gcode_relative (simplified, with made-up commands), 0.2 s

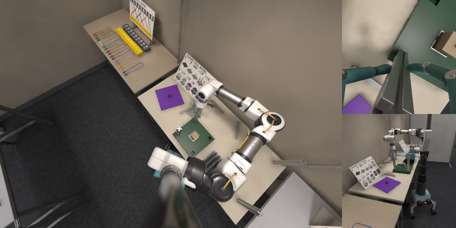R 455 -32 1054, -6 -7 -100, -88 47 2, 30, tips 0 -21 199, 18 12 201, -19 12 201. Base. Head 24 69. Camera 29 16 1992, 33 15 -93, 40 -91 0

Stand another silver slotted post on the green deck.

G91 G1 X-2.9 Y-0.9 Z-2.2 A0.5 B-1.1 C0.0 S15.5
